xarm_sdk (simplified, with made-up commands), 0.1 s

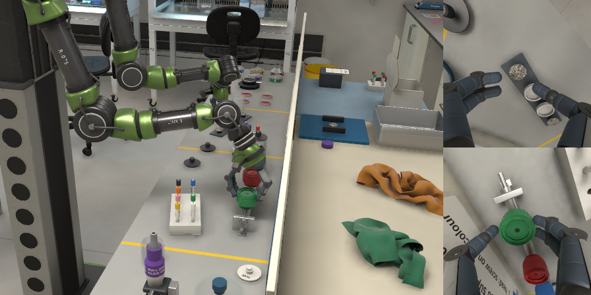R 589 -142 913, 0 0 -100, -97 25 1, 55, tips 0 -39 145, 12 33 146, -12 34 147. L 403 439 885, 0 1 -100, -54 84 1, 43, tips 0 31 129, 12 -29 131, -12 -30 131. Base. Camera 708 -1333 1622, -15 89 -43, 98 18 3
right.set_servo_cartesian([588.9, -142.1, 912.7, 179.7, 0.1, -104.4])
right.set_gripper_position(372)
right.move_thumb(0.0, -39.0, 145.2)
right.move_index(11.5, 32.9, 146.4)
right.move_middle(-11.5, 33.8, 146.6)
left.set_servo_cartesian([403.1, 439.2, 885.0, 179.7, 0.2, -147.6])
left.set_gripper_position(292)
left.move_thumb(0.0, 30.7, 129.3)
left.move_index(11.5, -29.5, 130.8)
left.move_middle(-11.5, -30.0, 130.6)
base.move(0.0, 0.0, 0.0)

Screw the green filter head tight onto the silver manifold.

right.set_servo_cartesian([591.3, -142.8, 912.1, 180.1, -0.1, -109.9])
right.set_gripper_position(278)
right.move_thumb(0.0, -29.0, 144.2)
right.move_index(11.5, 26.9, 145.4)
right.move_middle(-11.5, 26.8, 145.6)
left.set_servo_cartesian([403.8, 440.2, 884.4, 179.7, 0.2, -147.6])
left.set_gripper_position(294)
left.move_thumb(0.0, 30.9, 129.4)
left.move_index(11.5, -29.5, 131.0)
left.move_middle(-11.5, -30.3, 130.7)
